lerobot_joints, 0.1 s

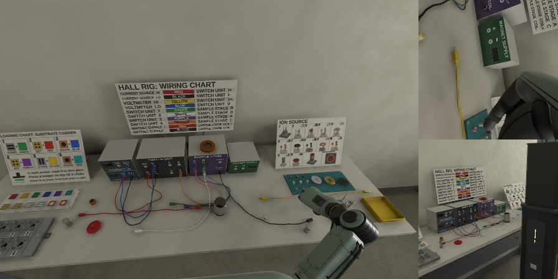R joints -32 18 99 39 -84 -94, 513 426 118, 46 33 -83, -55 84 3, 15, tips 19 32 148, 20 80 150, 8 52 89, -13 48 80. Torso joints 704. Base. Head 86 42. Camera 36 84 841, 5 74 -67, 100 -7 0
{"j1.pos": -32.1, "j2.pos": 18.0, "j3.pos": 99.1, "j4.pos": 39.3, "j5.pos": -84.4, "j6.pos": -94.3, "grip.pos": 13, "thumb_x.pos": 18.9, "thumb_y.pos": 32.0, "thumb_z.pos": 148.5, "index_x.pos": 20.1, "index_y.pos": 80.2, "index_z.pos": 150.3, "middle_x.pos": 8.3, "middle_y.pos": 52.5, "middle_z.pos": 89.3, "ring_x.pos": -13.3, "ring_y.pos": 48.4, "ring_z.pos": 79.6, "t1.pos": 703.6, "forward.pos": 0.0, "left.pos": 0.0, "turn_left.pos": 0.0, "pan.pos": 85.9, "tilt.pos": 41.9}

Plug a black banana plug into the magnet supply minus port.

{"j1.pos": -27.9, "j2.pos": 18.0, "j3.pos": 95.2, "j4.pos": 45.6, "j5.pos": -85.4, "j6.pos": -106.8, "grip.pos": 14, "thumb_x.pos": 19.1, "thumb_y.pos": 32.0, "thumb_z.pos": 148.5, "index_x.pos": 20.1, "index_y.pos": 79.9, "index_z.pos": 150.3, "middle_x.pos": 8.2, "middle_y.pos": 52.6, "middle_z.pos": 89.6, "ring_x.pos": -13.3, "ring_y.pos": 48.4, "ring_z.pos": 79.7, "t1.pos": 703.5, "forward.pos": 0.0, "left.pos": 0.0, "turn_left.pos": 0.0, "pan.pos": 85.9, "tilt.pos": 41.9}
